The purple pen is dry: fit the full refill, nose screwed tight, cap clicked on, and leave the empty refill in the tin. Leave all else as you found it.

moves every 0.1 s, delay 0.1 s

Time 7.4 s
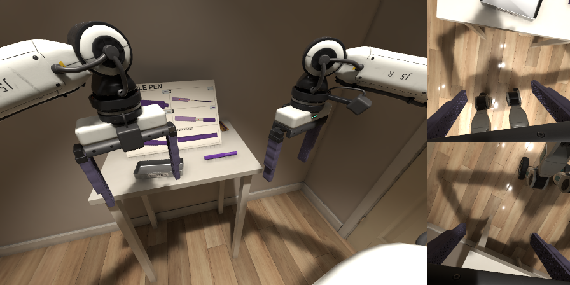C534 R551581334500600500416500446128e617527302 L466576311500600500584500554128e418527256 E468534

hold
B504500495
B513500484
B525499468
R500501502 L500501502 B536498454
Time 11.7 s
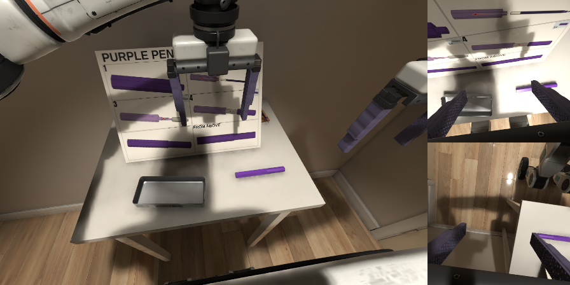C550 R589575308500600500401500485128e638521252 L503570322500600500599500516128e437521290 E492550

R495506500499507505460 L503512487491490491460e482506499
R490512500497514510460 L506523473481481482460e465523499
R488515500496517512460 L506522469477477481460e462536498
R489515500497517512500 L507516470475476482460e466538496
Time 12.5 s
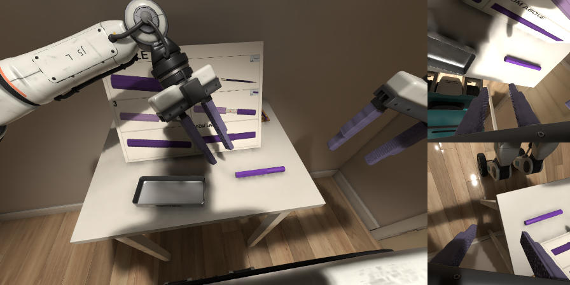C550 R582584308471596498407472525077e640540250 L507580302550578463569489571036e415541286 E492550

R485512502497518508460 L504493483472477490500
R481510502496519504500 L501492487472477491500
R476506503496519499500 L499490492471478492500
R474503504496519494500 L498490495470479493500
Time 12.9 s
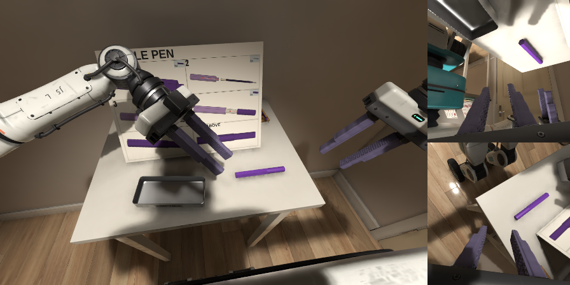C550 R574589309461592503422466552042e639552248 L509577295575551458539517591036e402555278 E492550

R474501504496519492500e497414515 L497491499470479493500
R474501503496519492500e485417522 L495491502469479494500
R472502502496518493500e475433529 L492492505469480495500
R471502503496518493500e468444533 L491495508469480495500
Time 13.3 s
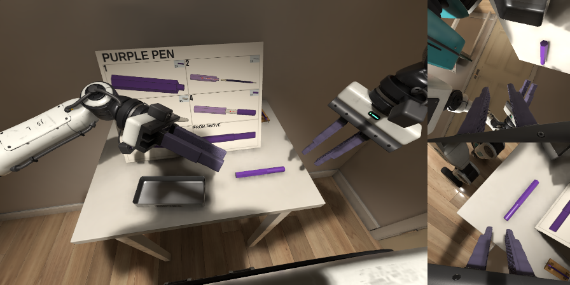C550 R562590311475597506437479575026e637520255 L507573296592524468513556582036e393563266 E492550

R471501503496519493500e462451534 L489497510468480495500
R472501503496519493500e457458532 L486500512468481495500
R472501502496518493500e456468531 L484503513468482496500
R472502502495518493500e459482532 L483506513468482496500
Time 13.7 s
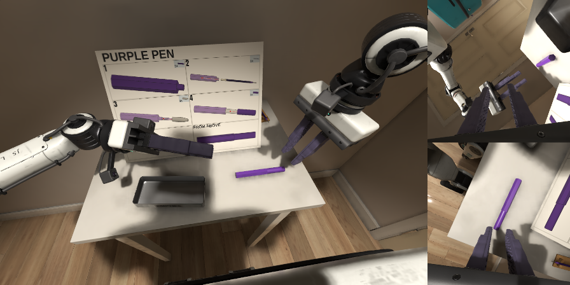C550 R550591311489599505460491591026e619497270 L501572300599506490499588547036e384566253 E492550

R472502502495519494500e463493532 L481509513468482496500
R474502501496517494500e468499529 L481511512470484496500
R484501501498510496500e481501517 L488507508482490497500
R494500500e495502505
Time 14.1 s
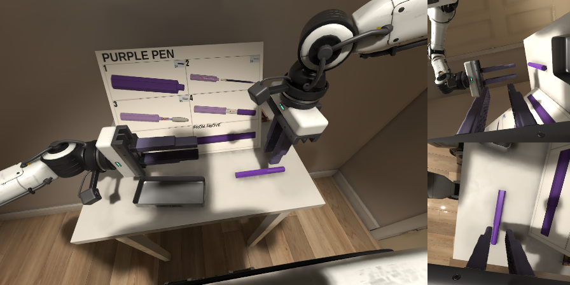C550 R538592312500600500484500599026e602492284 L493576306599500515499600502036e377566241 E492550

L500500500500500500500
R501500500
L500500500500500500500
hold
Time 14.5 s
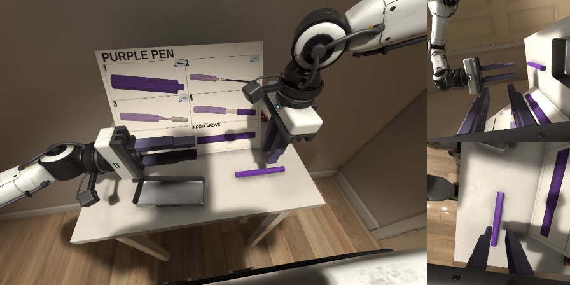C550 R538592312500600500485500599026e600492285 L493576306599500516500600500036e377565239 E492550

hold
R503499501501501500500
R507497503501502500500
R511496506501503499500
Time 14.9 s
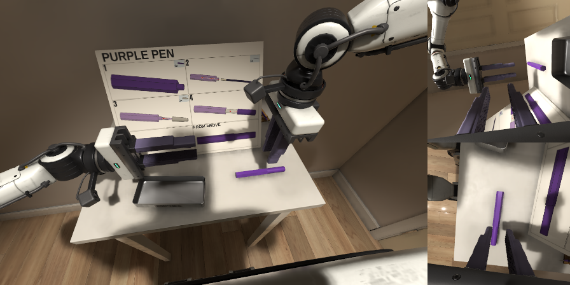C550 R539591312500600501486499599026e601492284 L493576306599500516500600500036e377565240 E492550

R516494508502505499500
R521492509503506499500e510495487
R525491509503507498500e511494484
R528490510503509498500e514496482
